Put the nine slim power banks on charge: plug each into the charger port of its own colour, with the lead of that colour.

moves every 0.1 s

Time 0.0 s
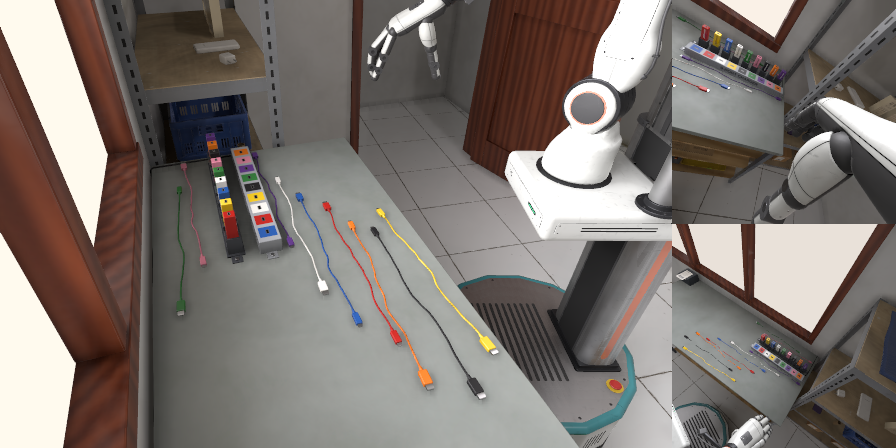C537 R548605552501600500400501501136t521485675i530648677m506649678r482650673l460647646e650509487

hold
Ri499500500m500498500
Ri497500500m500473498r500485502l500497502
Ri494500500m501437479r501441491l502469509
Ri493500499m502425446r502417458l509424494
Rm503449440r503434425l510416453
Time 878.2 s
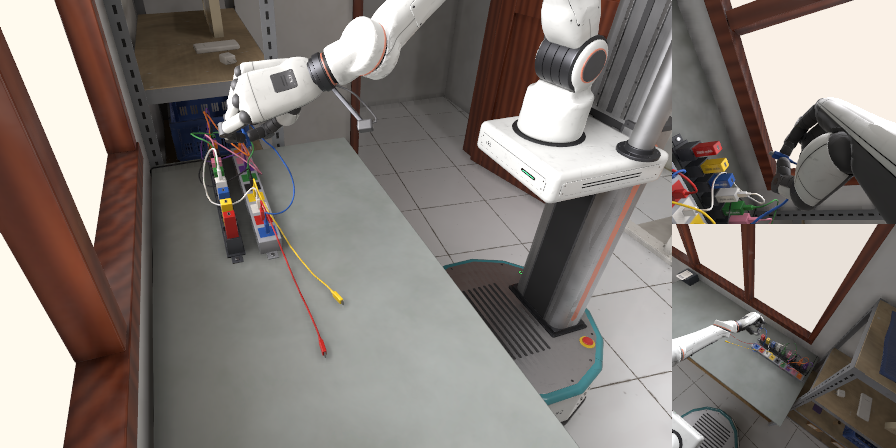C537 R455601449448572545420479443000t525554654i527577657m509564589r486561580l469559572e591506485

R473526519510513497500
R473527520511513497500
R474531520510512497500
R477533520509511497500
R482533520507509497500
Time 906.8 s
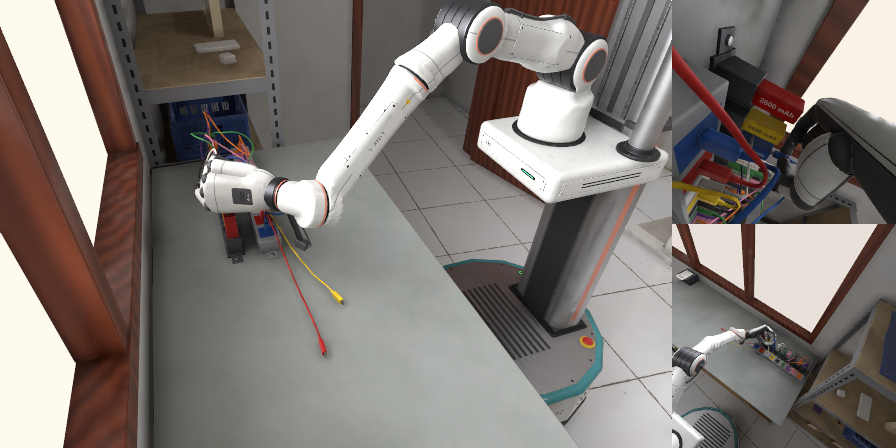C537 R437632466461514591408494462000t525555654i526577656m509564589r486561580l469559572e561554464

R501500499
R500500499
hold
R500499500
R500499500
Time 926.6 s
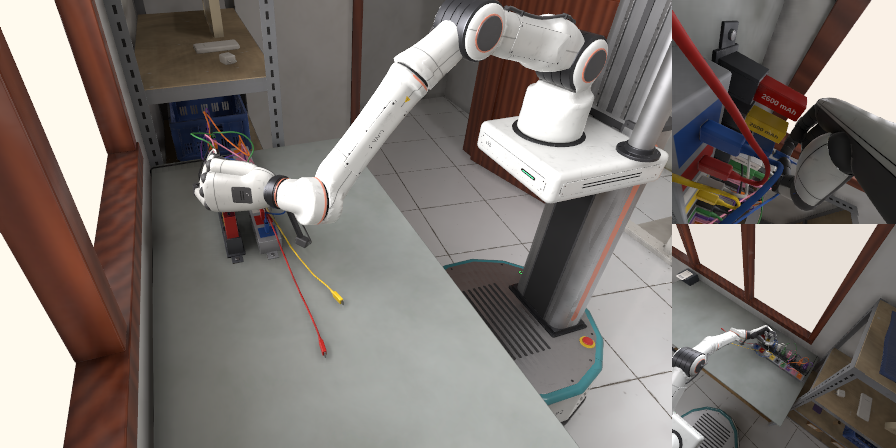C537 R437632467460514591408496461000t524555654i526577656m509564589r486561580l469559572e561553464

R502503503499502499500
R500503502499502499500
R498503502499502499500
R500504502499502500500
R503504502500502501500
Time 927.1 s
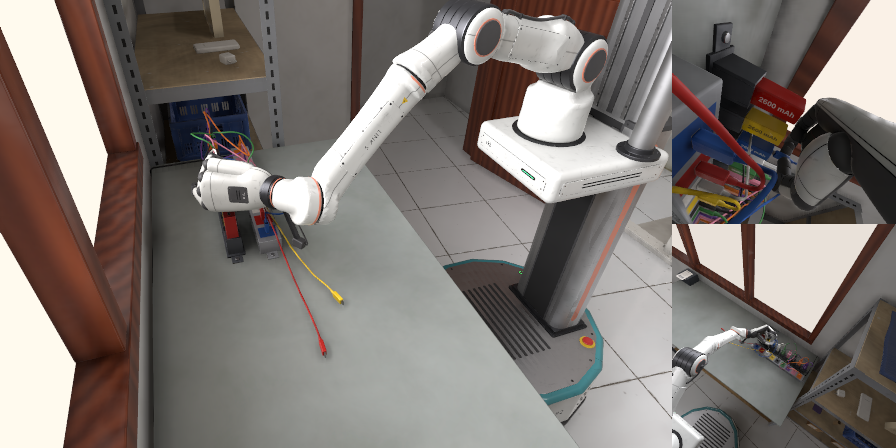C537 R436632467464516592407496464000t524555654i526577656m509564589r486561580l469559572e560555464

hold
R502503502500501500500
hold
hold
R501505503
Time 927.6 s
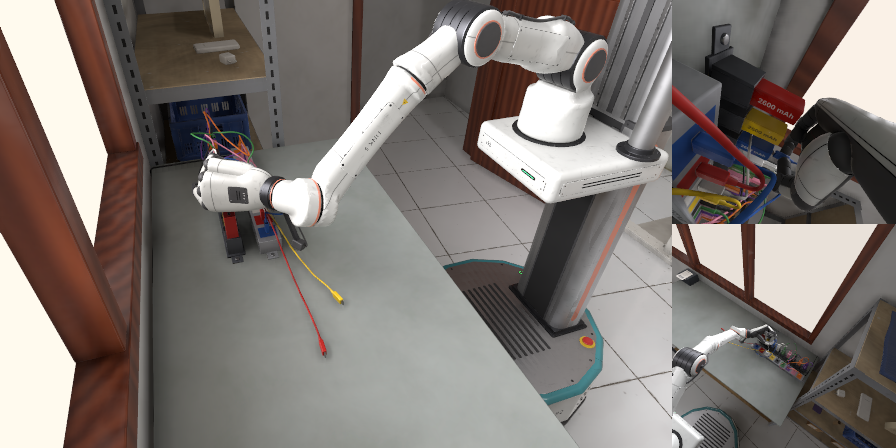C537 R437632467465516592406495465000t524555654i526577656m509564589r486561580l469559572e560555464

R502507503
R502508503
R502509502500500500500
R502509503500500501500
R503510503
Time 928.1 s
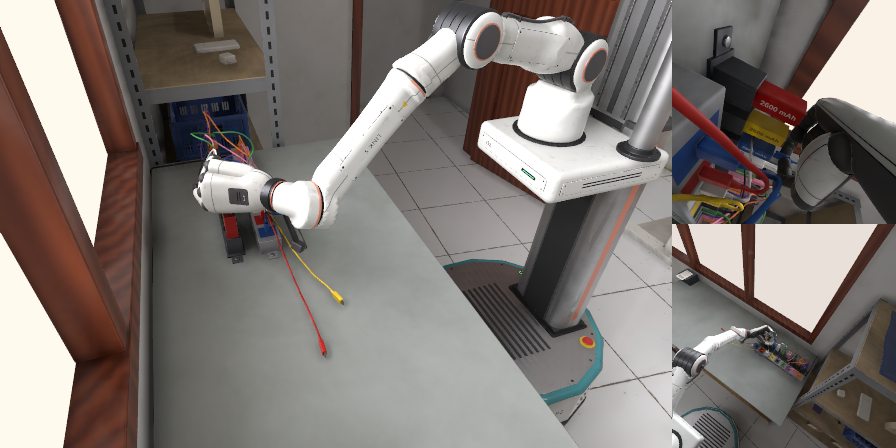C537 R437633467464516592407493465000t523555653i526577656m509564589r486561580l469559572e560556463

Rt507522489
Rt505523487i505477485
hold
hold
hold
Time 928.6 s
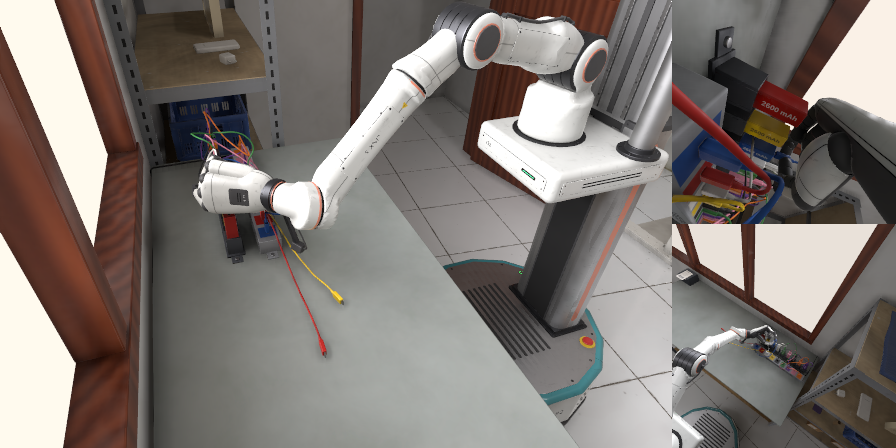C537 R437633467464516592407493465000t522555653i526577656m509564589r486561580l469559572e560557463

R504509503
R504510504500499499500
R503510503499499499500
R503510503499499500500
R503511504
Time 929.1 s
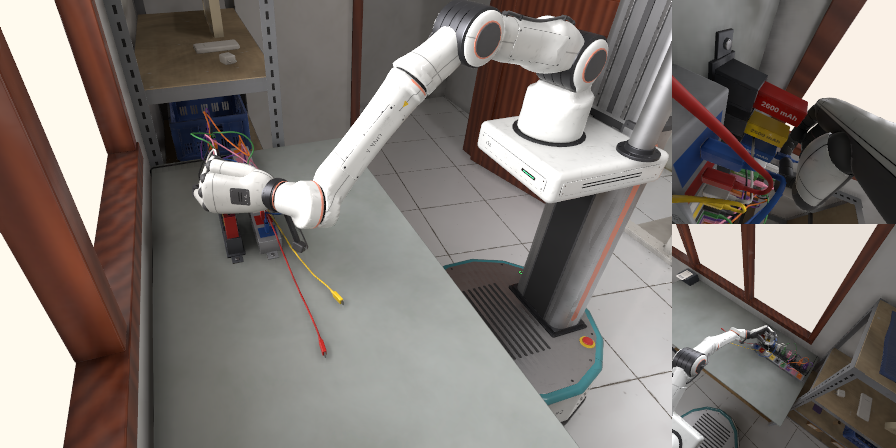C537 R437634467463517591407492464000t521556653i526577656m509564589r486561580l469559572e560556464

R504511504
R504511504
hold
hold
R504511505
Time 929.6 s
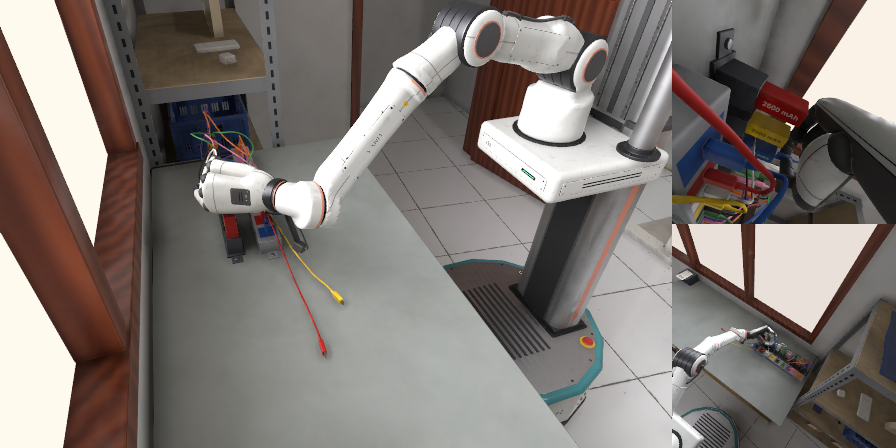C537 R437634467463517591407492464000t520556653i526577656m509564589r486561580l469559572e560556464

R505511505
R505510505
R505510505
hold
R504509505
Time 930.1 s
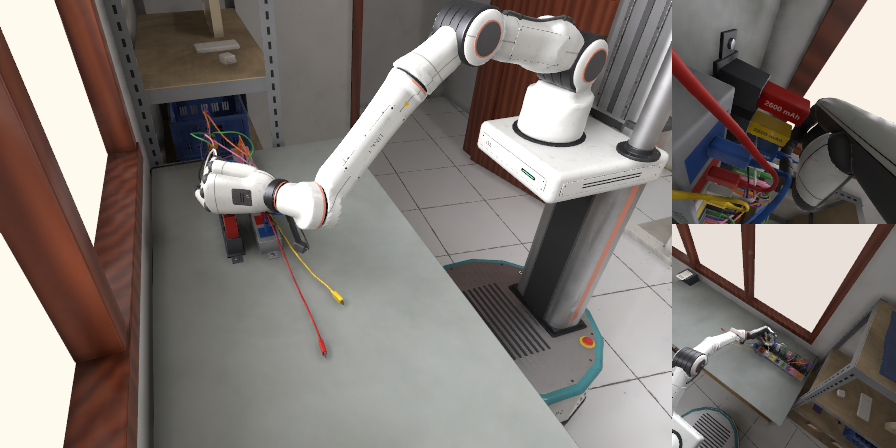C537 R437634467463517591407492464000t521556653i526577656m509564589r486561580l469559572e560555464

hold
hold
R503506504500500499500t505518490i504479487
R502503503t503508496i502491495
R501502502501500500500t500499500i499500500
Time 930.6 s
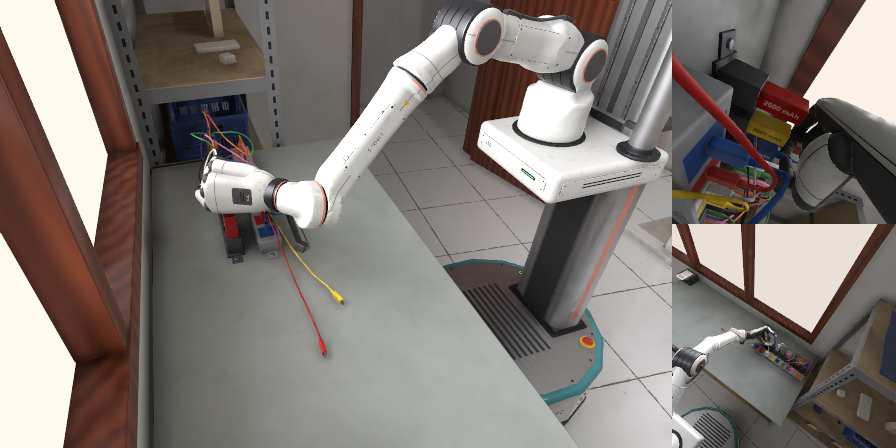C537 R437634467463518591407491464000t521555653i527578657m509564589r486561580l469559572e560555464

R501500502i499500500
R502500500t500499500i500501500
R502499499t500498499i500501499
R502498497t500496500i500503499
R502498496i500503499
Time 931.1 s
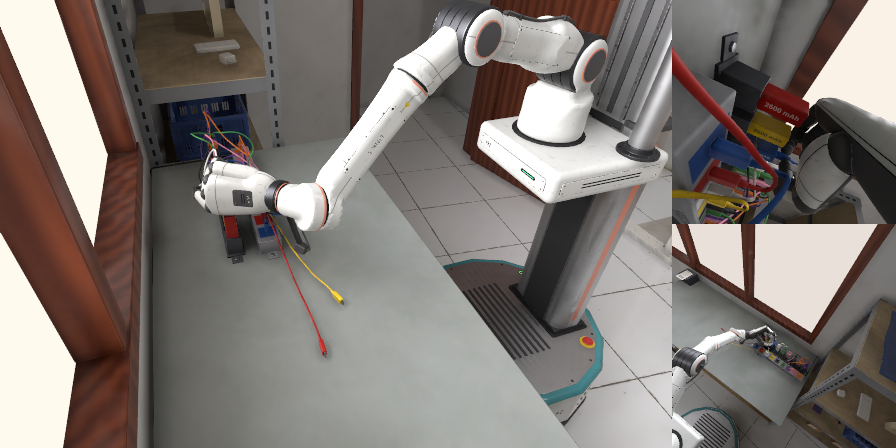C537 R438634466463517591407492463001t521551653i526582656m509564589r486561580l469559572e561555463

R503497495t501499500
R504494493t501499500i499503500m500499504r500499502l500499502
R507484485499500500500t502497501i499504500m500498509r500500505l501496504
R512474477498500499500t502496501m500497511r500498505l501497507
R518467472494499496500t502497501m500499510r500495506l501499504
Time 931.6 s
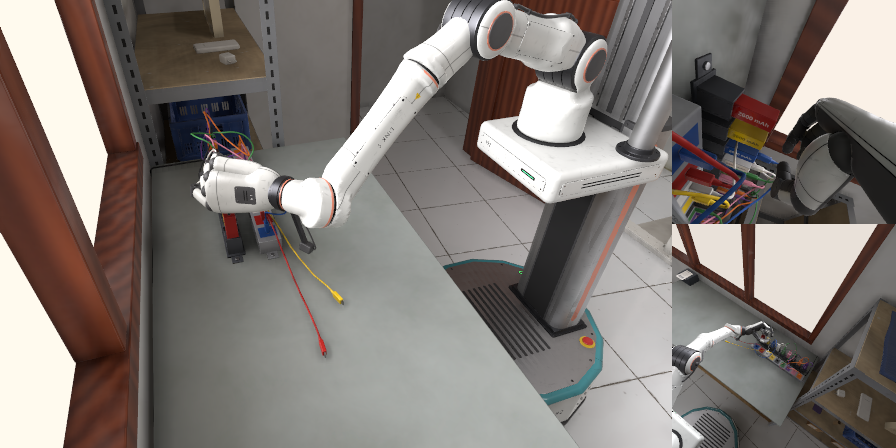C537 R442627457462519591407492463005t523547654i525587656m509561600r486559585l469556578e564551461

R521469473491499494500t501498501m500500507r500497506l501500503
R514480484493500496500t501499501m500500503r500498505l501500502
R505494495m500501502l500500502
Rr500500503l500500502
Rl500500503
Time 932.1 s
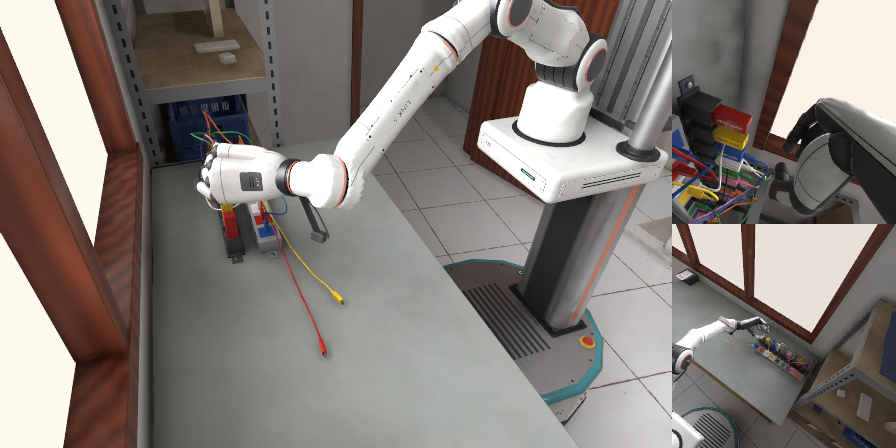C537 R446621451463528588407494463007t524546655i525587656m509562605r486556591l469556581e569542460

Rr500501502
Rl501500502
R506496497496499498500l501500502
R515491490489498495500
R521485485484497493500
R522487485483496492500
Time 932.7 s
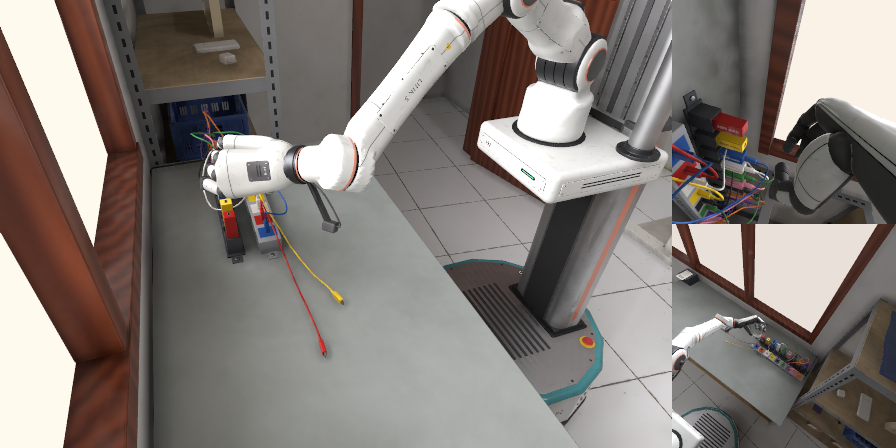C537 R451618446462542583408494461008t524546655i525587656m509562605r486557594l470556585e574532462

R520488486483495493500
R520489486483495495500
R520490487482494497500
R519494489482494498500
R517498492482494498500
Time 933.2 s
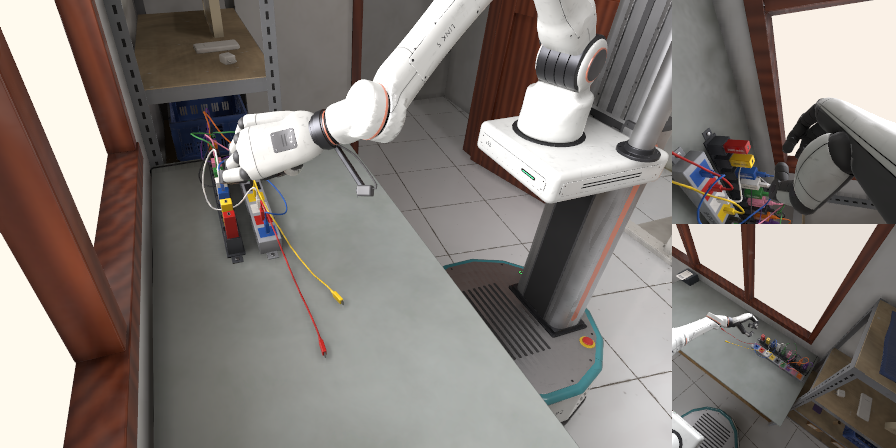C537 R462615437458567561412487453008t524546655i525587656m509562605r486557594l470556585e585516471

R516502493483493498500
R515506494482493498500
R514510495482494497500
R513512496483495497500
R512512497484495496500
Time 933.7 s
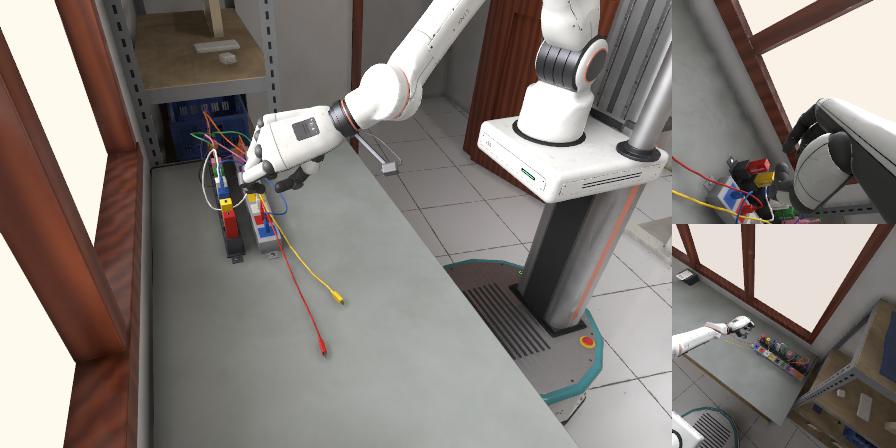C537 R469619431455584531418475449008t524546655i525587656m509562605r486557594l470556585e591508479

R512512497486495496500
R511511498488496496500
R510511498489497496500
R509510498490497496500
R508509497491497496500
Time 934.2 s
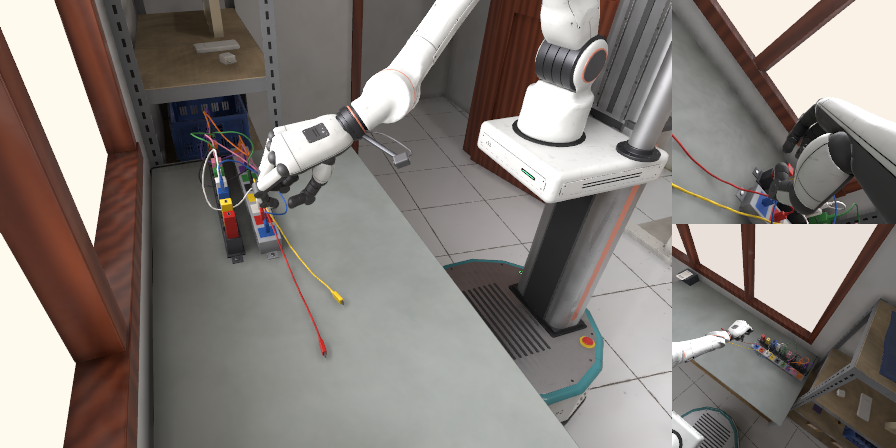C537 R475626427460591509419469449008t524546655i525587656m509562605r486557594l470556585e591506483

R508508497492498496500
R508507497492498496500
R509508497492497496500
R508508498492497496500
R507507498493498495500
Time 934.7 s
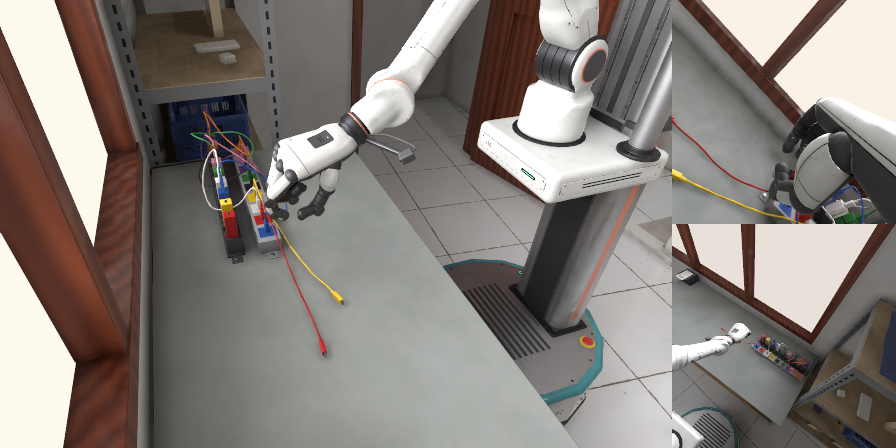C537 R480631425466594494419468450008t524546655i525587656m509562605r486557594l470556585e589507485

R508507497493498494500
R508507497493498494500
R508508497493498494500
R508508497493498493500
R508508497494498492500
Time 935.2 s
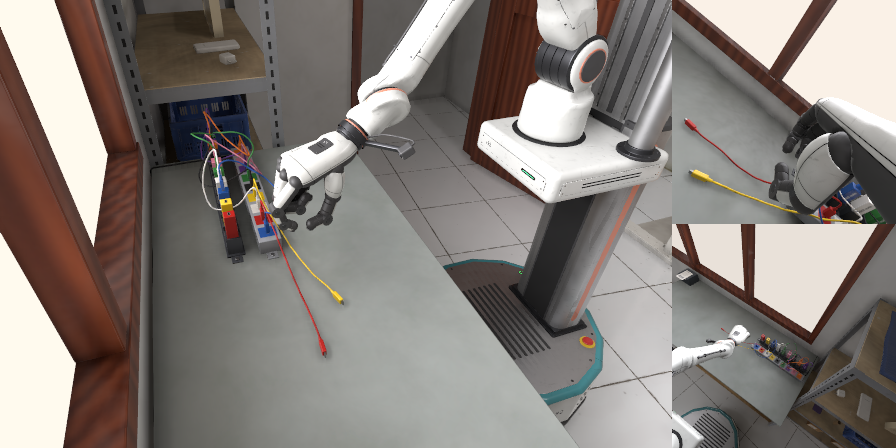C537 R485636422478596481418471451008t524546655i525587656m509562605r486557594l470556585e586508486

R508508497495499492500
R508509496495499491500
R508511495495498491500
R507512495495498491500
R508514494495498491500
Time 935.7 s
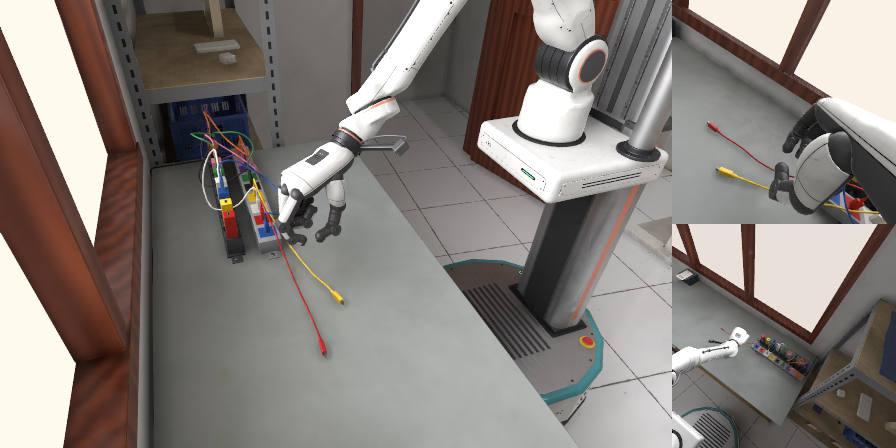C537 R489642419494596473415481450008t524546655i525587656m509562605r486557594l470556585e582511486

R508515494495497490500
R508519493495496489500
R507520492495496488500
R508522491494495486500
R507518492494495488500
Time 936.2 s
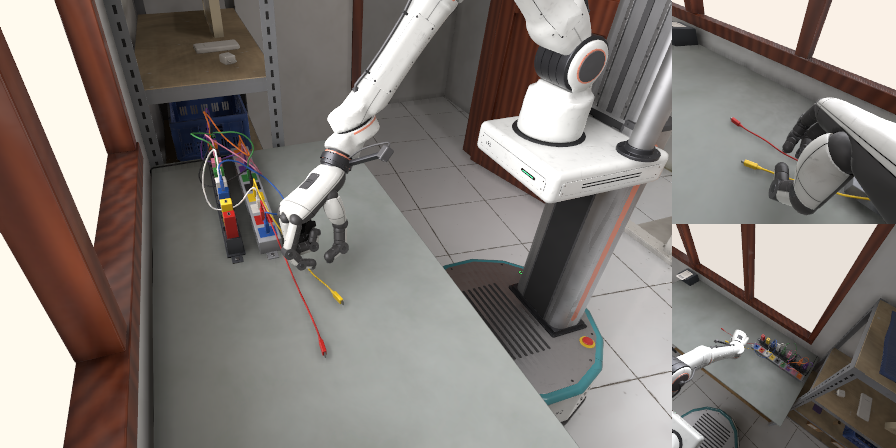C537 R494652414514593465416493446008t524546655i525587656m509562605r486557594l470556585e572520484

R505513496496497491500
R504506498498498495500
hold
R501499500499500500500
hold
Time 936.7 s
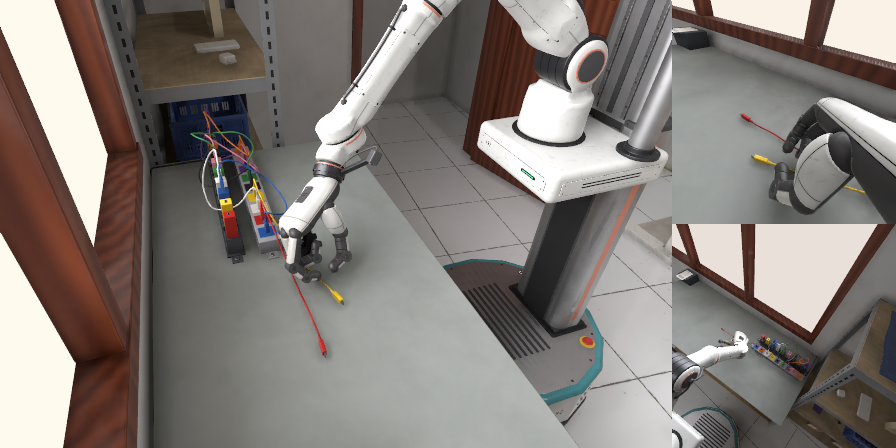C537 R497657412527588462418500442008t524546655i525587656m509562605r486557594l470556585e568525484

hold
R505501495500501500500
R510504488
R514508482500501500500
R514512482
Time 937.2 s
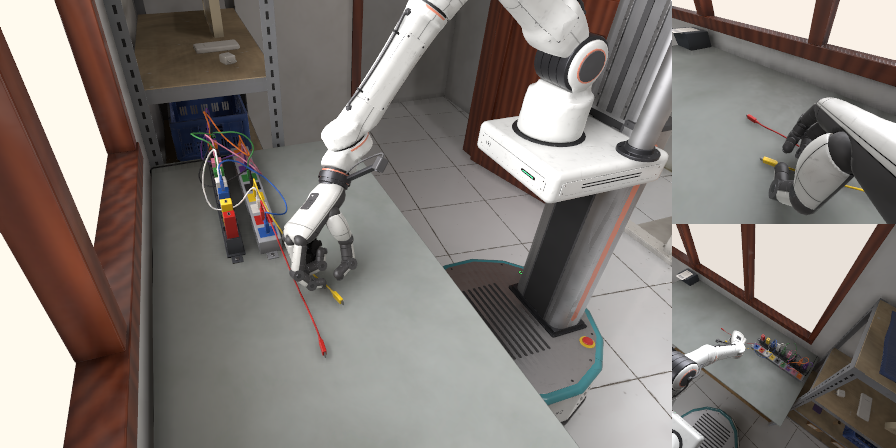C537 R500659407527588461418500443008t524546655i525587656m509562605r486557594l470556585e569525481

R510512488500501500500
R504510496
R501505500
hold
hold
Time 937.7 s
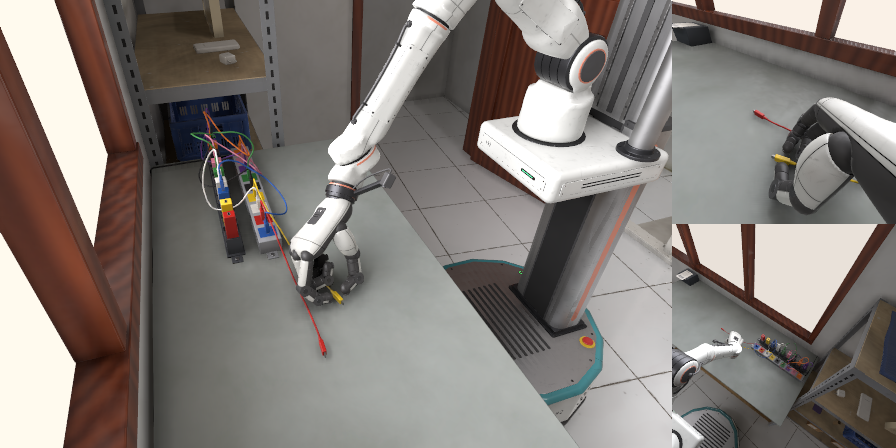C537 R502663403526588461417500444008t524546655i525587656m509562605r486557594l470556585e568528478

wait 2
R501499501
R501500501
R501500501
R501501501
R501501501
R501501501
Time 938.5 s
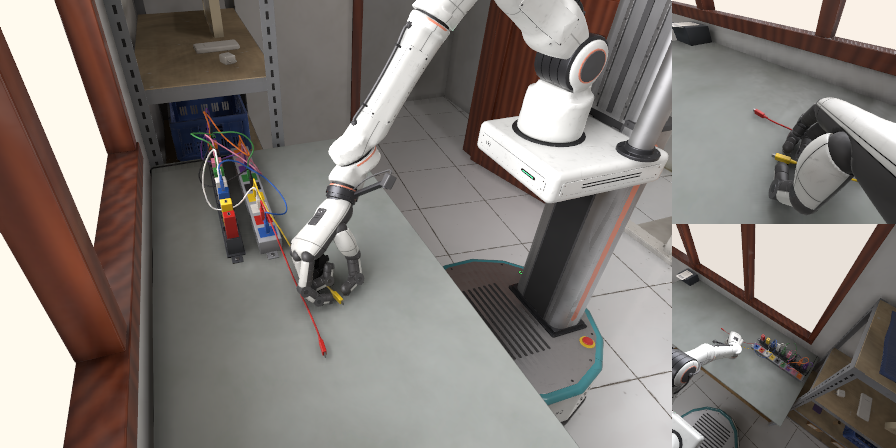C537 R502664404526588461417500444008t524546655i525587656m509562605r486557594l470556585e568528478

R501501501
R501501501
R501502501
R501499501
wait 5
Rt499501500i500499500
Rt500505500i501496500
hold
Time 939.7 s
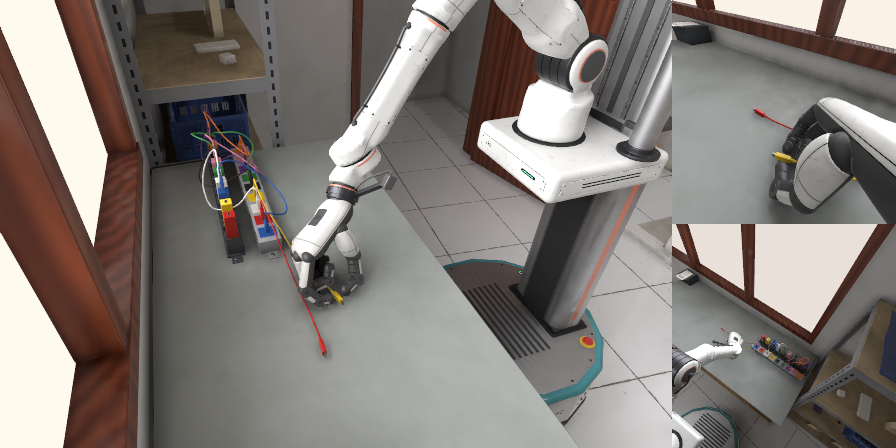C537 R503664404526588461417500444005t524548654i525586656m509562605r486557594l470556585e568528478

Ri500495500
Rt500502500i500496500
Rt499502500i500495500
Rt500503500i501495500
Rt500504500i501495500
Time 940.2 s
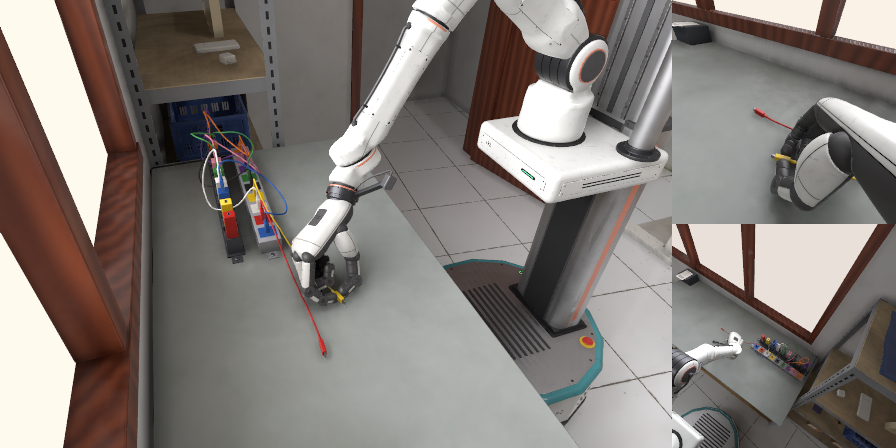C537 R503664404526588461417500444000t525552655i526579657m509562605r486557594l470556585e568528478

Rt500499500i500499500
Rt500501498i500498498m500500499r500500499l500500498
Rt500504498i500496497m500499495r500500496l501500496
Rt500502499i500498499r500500496
Rt500502500m500500495r500500496l501501496
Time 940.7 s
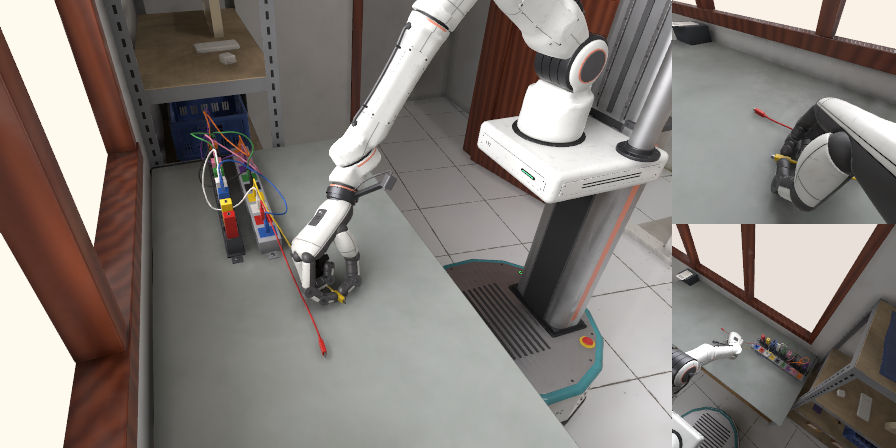C537 R503665404526588461417500444000t525553654i526578656m509561601r486557590l470556581e568528478

R500496501m500500496r500500496l500500496
R500494501m500501496r500501497l500501497
R500490501t500503499r499502498
R501487501
R501483501
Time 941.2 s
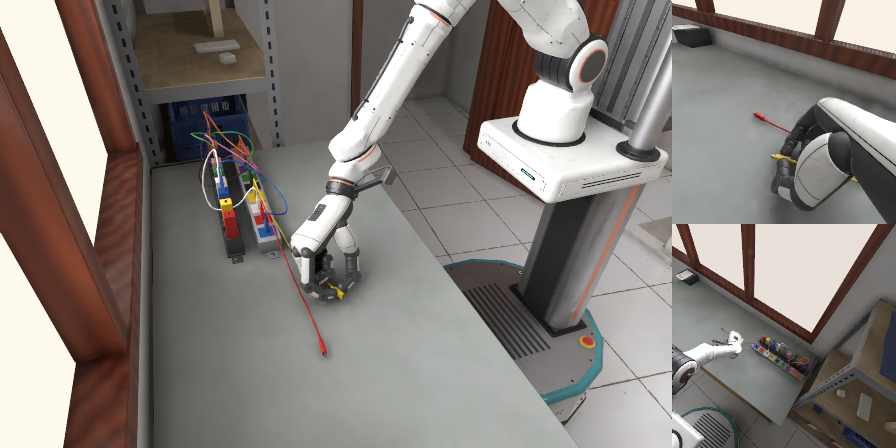C537 R502661404526588461417500444000t524553654i526578657m510562596r486558586l470557577e569526479

R501481501
R501486500
R501494500i501497499r500501499
hold
hold
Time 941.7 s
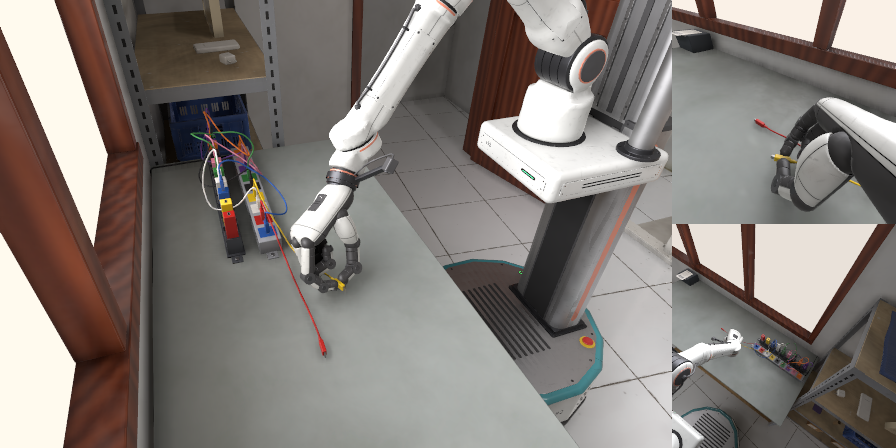C537 R503656404526588461417500444000t524553654i526578657m510562596r486559585l470557577e572523480

hold
R498494503500502503500t501503499i500497498
R495489506502503506500t501506498i501494497m500500499r500500499l500500499
R493483509504505509500t501508496i501492495m500501497r500501497l500501498
R491480510504506511500t501509496i501491495m500500496r500501496l500501497
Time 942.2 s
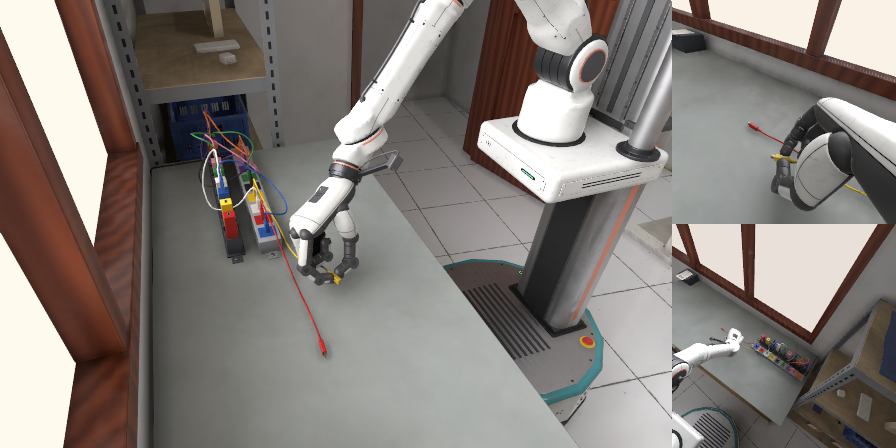C537 R500652406517591463415495448000t525554654i526578656m510563594r486559584l469557576e575519480

R490478511504505512500m500501496
R490479512504504511500t502511495i502489494m500501497r499501497l500501498
R491480511504504510500t502513494i502488493l500501498
R491481510503503510500t502514493i503486492m500500499r500501498
R491482510503502509500t502516492i503484491r500501499
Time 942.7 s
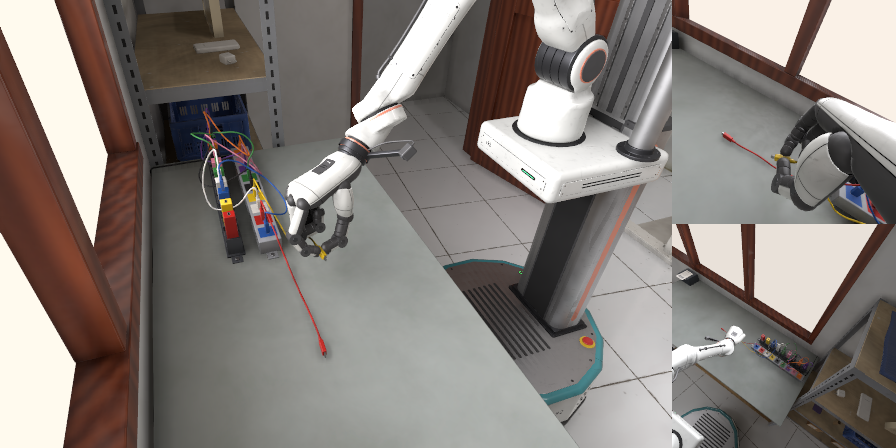C537 R494642411497595468413482454000t524554654i526578656m510564590r485560580l469559573e584511483

R491483510504503509500t503518491i504483490
R491484509504503509500t502516492i500484490m500500499
R491485510505503509500t503517491i501483489
R490485510505503508500t503516492i502484490
R490486510505504507500t502513493i500487492r500501499
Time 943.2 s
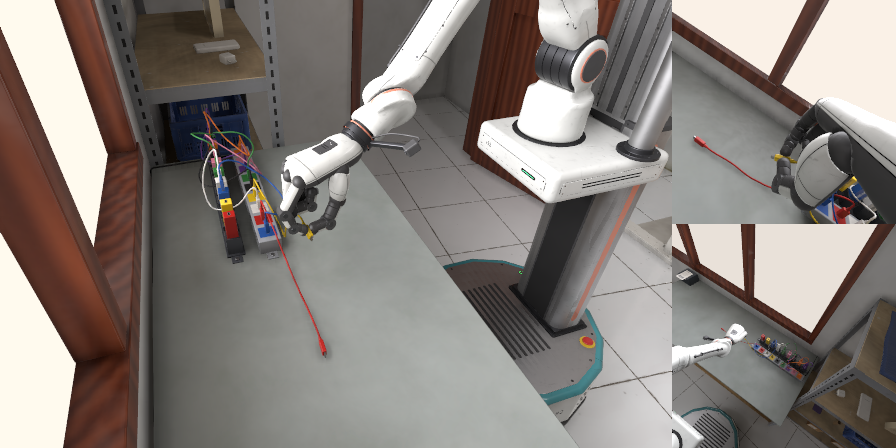C537 R487634416480595475415471457000t524554654i526577657m510564589r486561579l469559572e589507485

R490486510506504507500t503516492i503485491
R490487510507503506500t503514493i503487492
R489486510507503506500t503516492i503485491
R489486511507504505500t503515493i503486492
R489487511507504504500t503516492i503485491
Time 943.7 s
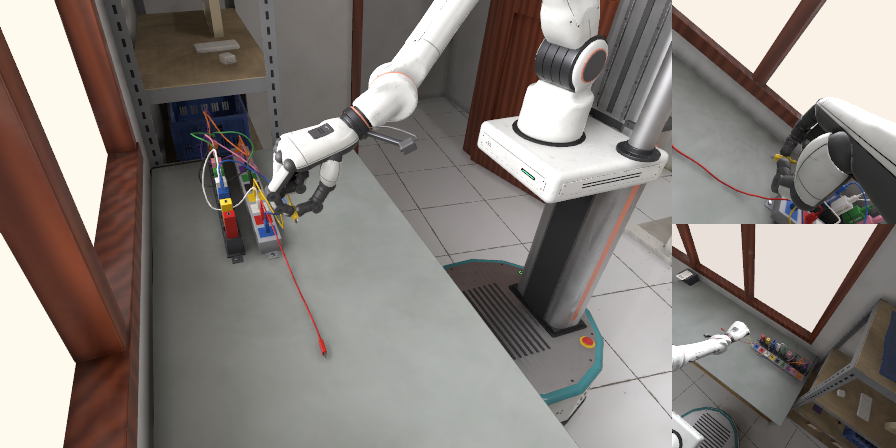C537 R480626423467594489415466459000t524554654i527577657m510564589r486561579l469559572e592505485

R488487511507504504500t503517491i503484490
R488486511507504504500t503517491i500483489
R488486512507504503500t503514493i499486491
R487486512508504503500
R486487512509504503500t503516491i502485490
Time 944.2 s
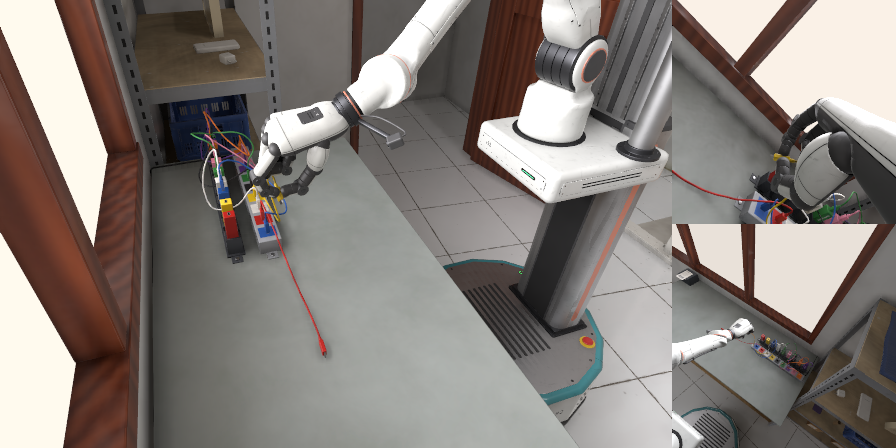C537 R472619429462592504414466461000t526554654i531577656m510564589r486561579l469559572e593505485

R486489512509504502500t502518490i499483489
R484490512510504502500t502516492i498484491
R481491513512504502500t503513494i499487493
R478494514513505501500t503515492i499485491
R473497515515506500500t503517491i499484490
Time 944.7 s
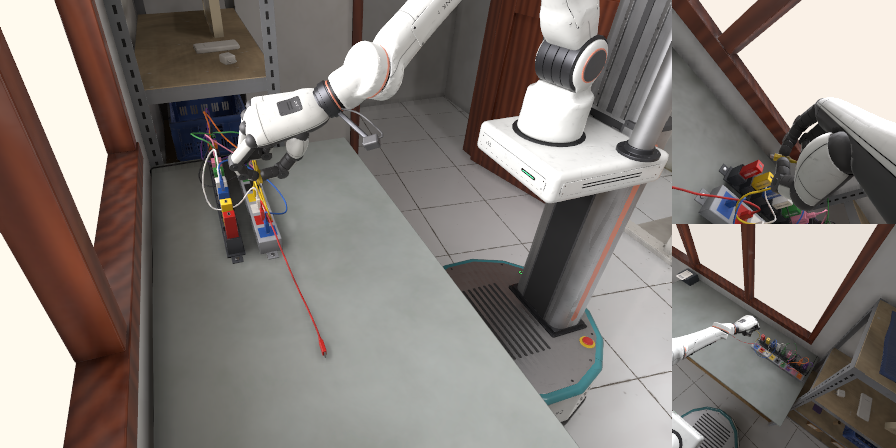C537 R462614437461588525412472461000t525554654i527577657m510564589r486561579l469559572e589507483

R470502516516507499500t504518490i503483489
R468509519517508498500
R468516521516508498500
R471525521514507498500
R477532521512505498500
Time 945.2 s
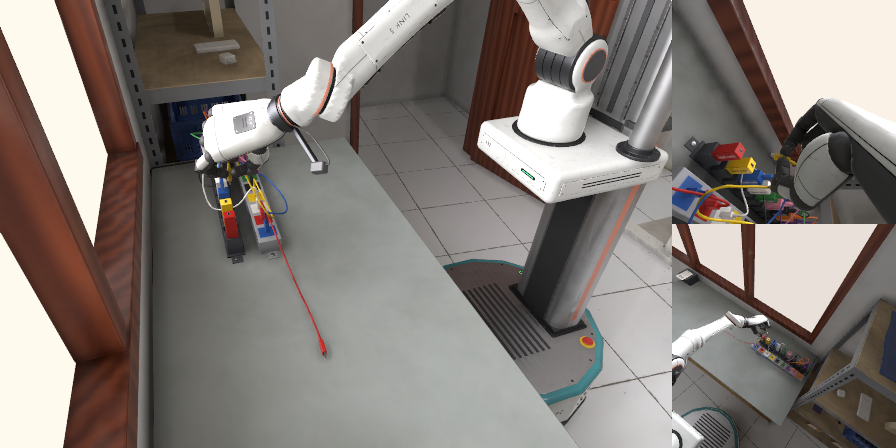C537 R446621448471579554406487468000t525554654i526577656m510564589r486561579l469559572e574523475

R485533519508504500500
R490529516505503501500
R495519511
R498510506
hold
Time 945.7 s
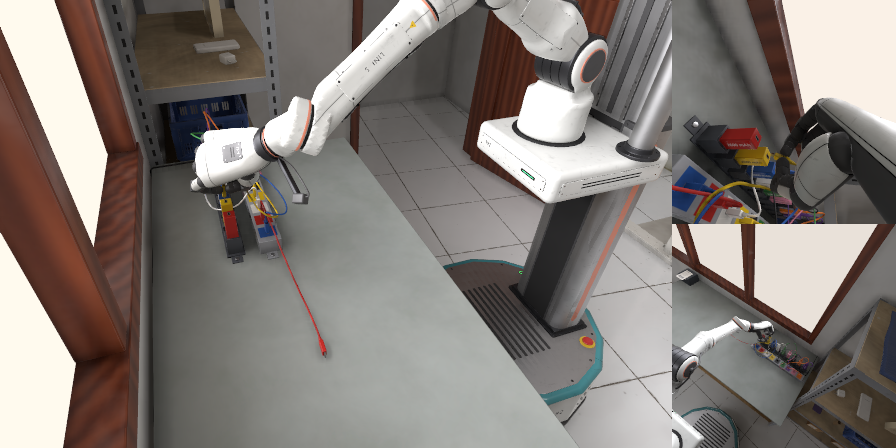C537 R441634455474574562405491471000t526554654i526577656m510564589r486561579l469559572e567533472

R501500501
hold
hold
hold
R500500500506498498500
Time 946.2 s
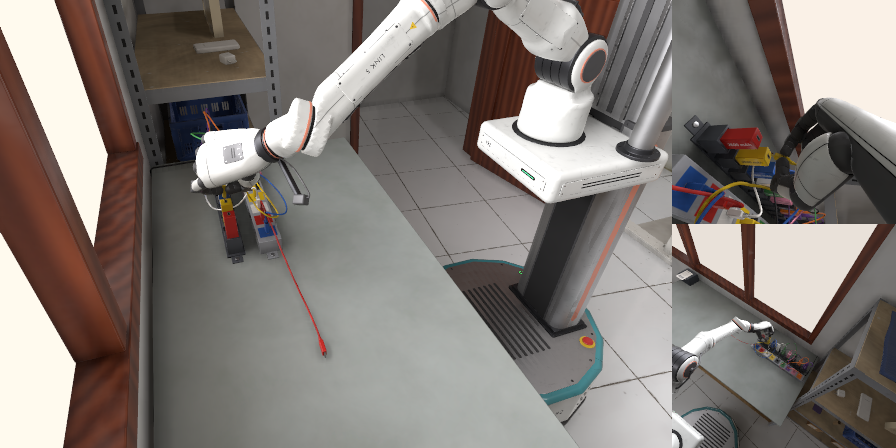C537 R441634455474574562405491471000t526554654i526577656m510564589r486561579l469559572e567533472

R500500500510496496500
R500501499511496496500
R501500500510497497500
R501501500507498499500
hold
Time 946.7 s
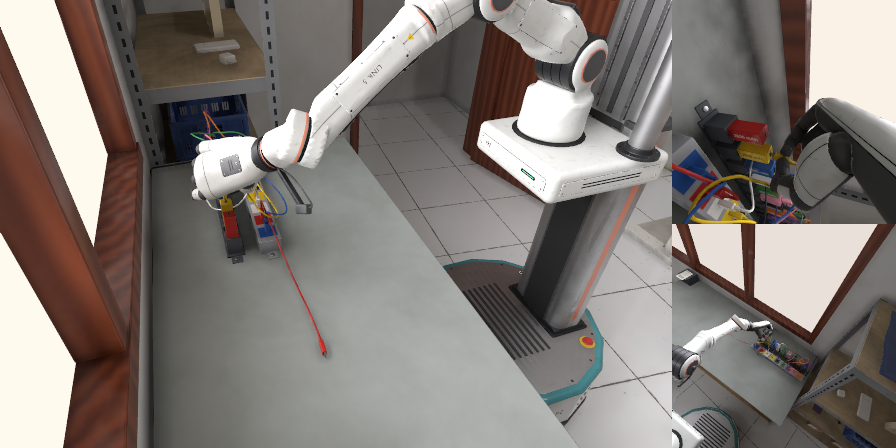C537 R441634455474564572406502465000t526554654i526577656m510564589r486561579l469559572e566538469

hold
hold
R501499500503499500500
R501499499507499500500
R501500498508500500500
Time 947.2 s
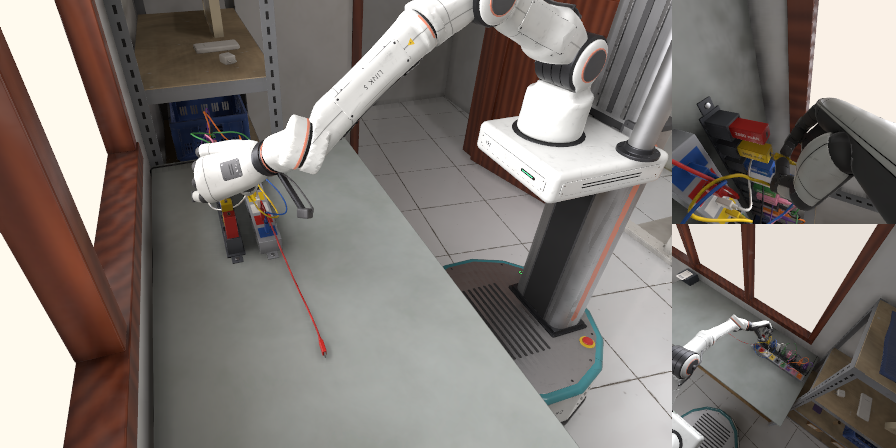C537 R441634455473560575407503464000t526554654i526577656m510564589r486561579l469559572e565539468

R501501499507500502500
R501501500505500503500
R502501501504500502500
R502501501504500502500
R502502501504500503500
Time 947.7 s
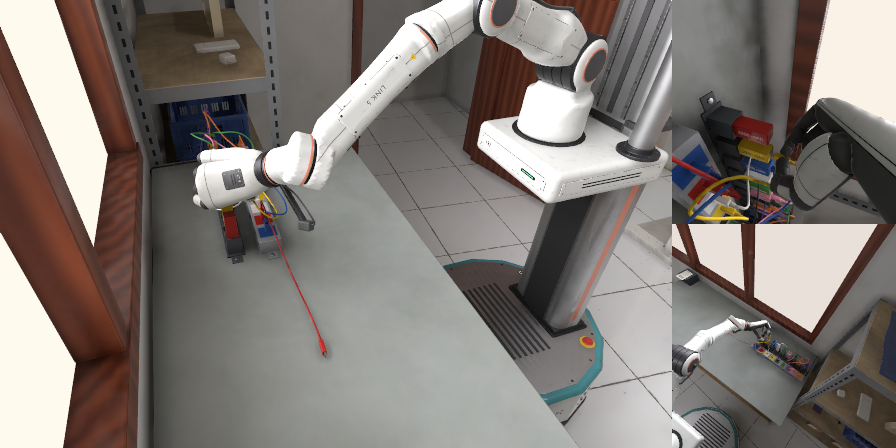C537 R441634455471551581407504465000t526554654i526577656m510564589r486561579l469559572e565543465

R502503500503500503500
R502503501502500503500
R502504501503500503500
R502505501503500502500
Rt501519490i504482489
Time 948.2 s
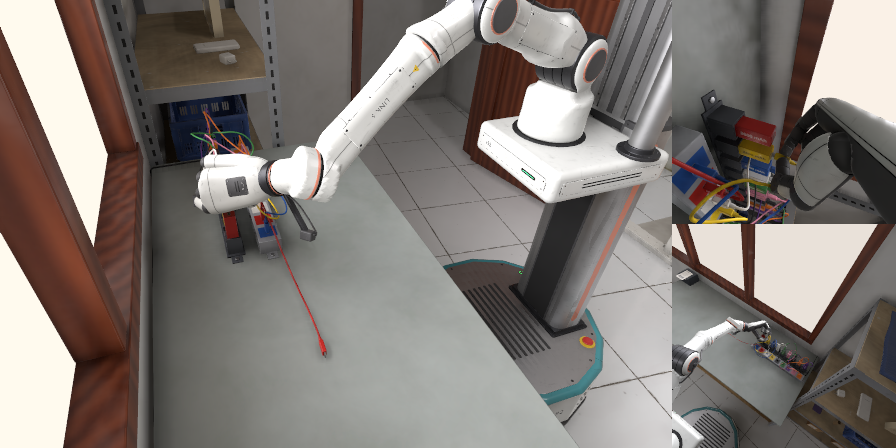C537 R441634454468545583407500465000t525554654i526577656m510564589r486561579l469559572e565545463

hold
hold
R502503502
hold
Rt504524487i505477485r499500500
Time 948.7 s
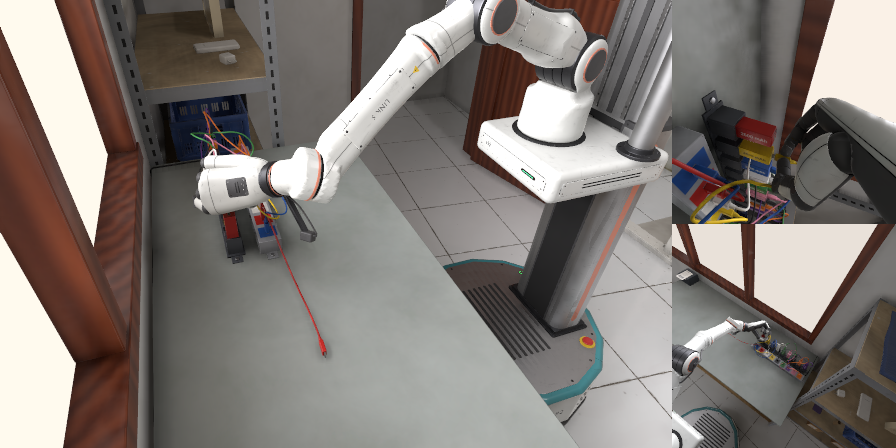C537 R441634454468545583407500465000t524554654i526578657m510564589r486561579l469559572e565546463

R502505503501501500500t504525486
R502506503i505476484
R502506502
R502506502
R503507502
